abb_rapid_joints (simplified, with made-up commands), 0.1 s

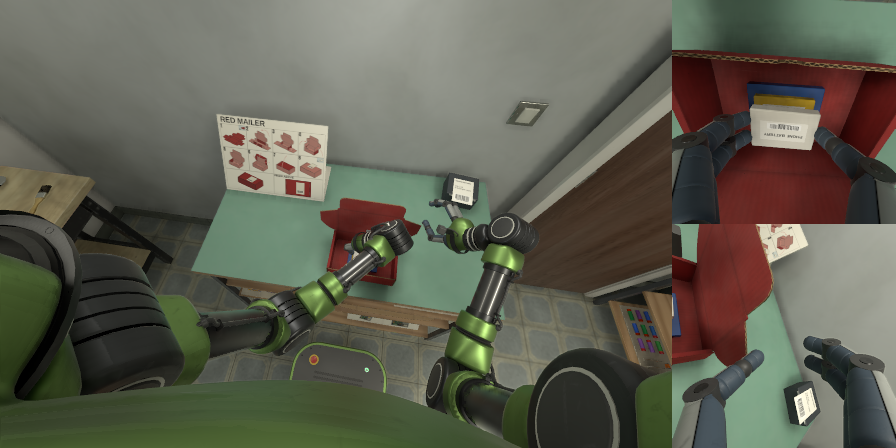R joints 16 -1 115 35 -108 -17, 551 -195 261, 75 49 -45, 61 -22 76, 43, tips 0 -31 146, 12 29 147, -12 30 147. L joints -41 14 77 -37 -109 -54, 473 -23 79, 15 -2 -99, 3 100 -1, 67, tips 0 42 145, 12 -42 146, -12 -42 147. Torso joints 796. Base. Camera 98 9 935, 48 8 -87, 17 -99 0
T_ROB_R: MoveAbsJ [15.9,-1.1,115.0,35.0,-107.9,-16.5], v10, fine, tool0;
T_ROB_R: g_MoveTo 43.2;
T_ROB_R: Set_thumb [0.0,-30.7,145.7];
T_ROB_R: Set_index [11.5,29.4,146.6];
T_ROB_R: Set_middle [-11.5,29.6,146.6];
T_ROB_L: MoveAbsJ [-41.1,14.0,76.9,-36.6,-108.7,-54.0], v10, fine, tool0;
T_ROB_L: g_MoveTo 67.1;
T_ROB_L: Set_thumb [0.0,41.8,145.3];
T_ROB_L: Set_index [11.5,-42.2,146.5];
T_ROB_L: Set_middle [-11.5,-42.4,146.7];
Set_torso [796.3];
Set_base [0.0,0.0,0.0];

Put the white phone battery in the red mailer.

T_ROB_R: MoveAbsJ [15.9,-1.2,115.2,35.1,-107.9,-16.6], v10, fine, tool0;
T_ROB_R: g_MoveTo 43.3;
T_ROB_R: Set_thumb [0.0,-31.0,145.8];
T_ROB_R: Set_index [11.5,29.4,146.7];
T_ROB_L: MoveAbsJ [-40.5,16.7,68.5,-35.1,-106.0,-51.0], v400, fine, tool0;
T_ROB_L: g_MoveTo 52.1;
T_ROB_L: Set_thumb [0.0,31.5,144.3];
T_ROB_L: Set_index [11.5,-32.5,145.4];
T_ROB_L: Set_middle [-11.5,-33.4,146.3];
Set_base [-0.1,0.0,0.0];
